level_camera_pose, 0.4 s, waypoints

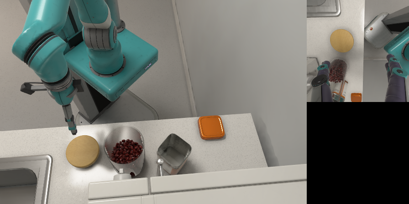R -201 545 281, -1 100 -1, -11 1 99, 106, tips 0 -63 122, 10 62 123, -10 62 123. Camera 714, 1 88 48, 100 -1 0
R450636320499600499489501599106t500500500i500500500m500500500

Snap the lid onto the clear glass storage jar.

R449655309497600496445501584106
